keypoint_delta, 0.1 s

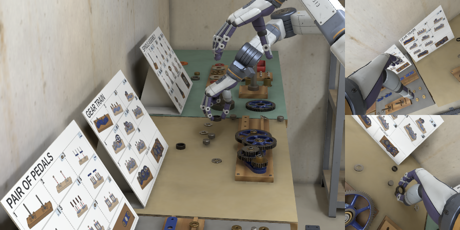R 136 634 1790, 0 100 1, -100 0 -9, 25, tips 15 28 124, 24 66 125, 6 68 125, -10 42 56, -22 41 51. L 160 310 1304, 0 100 0, 99 0 -14, 96, tips 15 12 123, 21 -106 124, 4 -106 125, -13 -107 122, -28 -104 102. Base. Camera 727, -1 33 94, 100 2 0

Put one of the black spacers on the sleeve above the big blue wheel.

R545491468487499497516500500t501516496i499494499m500492497r499500500l500500500 L500500500 B500500500
